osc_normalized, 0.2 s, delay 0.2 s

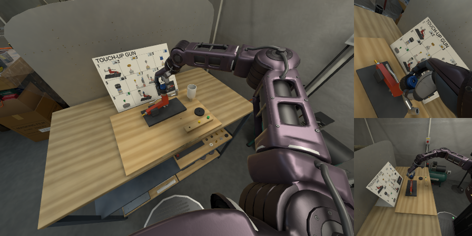R 598 -110 1033, 0 -1 -100, 81 59 -1, 35, tips 13 15 104, 21 63 105, 5 63 105, -8 33 53, -18 33 48. Base. Camera 124 -26 1380, 61 -20 -77, -31 -95 0

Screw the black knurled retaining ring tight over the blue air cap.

[-0.001, -0.004, -0.002, 0.001, -0.007, -0.653, 0.52, 0.000, 0.000, 0.000, 0.005, 0.004, 0.006, 0.000, 0.000, 0.000, 0.000, 0.000, 0.000, 0.000, 0.000, -0.007, 0.000, 0.000, 0.000]
